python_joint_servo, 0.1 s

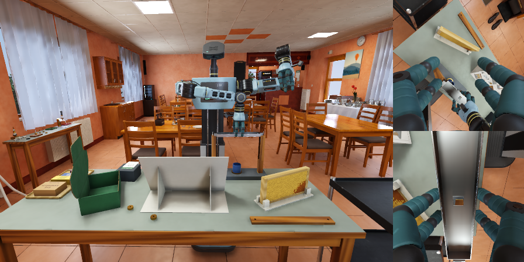R joints 89 -9 -98 83 -91 82 93, 360 137 288, 2 -1 -100, -100 1 -2, 44, tips 19 -30 131, 19 30 131, -19 30 130, -19 -30 131. L joints 120 86 -81 116 -84 101 -9, 424 383 565, 44 -1 -90, 70 -63 35, 51, tips 18 34 131, 19 -34 131, -19 -33 131, -19 34 131. Torso joints 893. Base. Camera 1513 -88 590, -97 -3 -24, -3 100 -2
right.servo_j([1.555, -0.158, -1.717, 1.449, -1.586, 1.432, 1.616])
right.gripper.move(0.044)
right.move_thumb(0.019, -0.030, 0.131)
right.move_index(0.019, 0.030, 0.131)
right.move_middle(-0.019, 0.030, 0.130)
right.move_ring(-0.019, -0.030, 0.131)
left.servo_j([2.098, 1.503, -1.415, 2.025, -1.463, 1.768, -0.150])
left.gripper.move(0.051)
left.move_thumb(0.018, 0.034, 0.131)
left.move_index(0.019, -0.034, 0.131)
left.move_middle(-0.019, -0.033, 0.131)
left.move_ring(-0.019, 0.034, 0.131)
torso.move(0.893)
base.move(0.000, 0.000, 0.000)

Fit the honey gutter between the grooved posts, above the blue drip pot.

right.servo_j([1.547, -0.159, -1.726, 1.448, -1.594, 1.423, 1.617])
right.gripper.move(0.029)
right.move_thumb(0.019, -0.013, 0.127)
right.move_index(0.019, 0.001, 0.121)
right.move_middle(-0.019, 0.001, 0.121)
right.move_ring(-0.019, -0.001, 0.121)
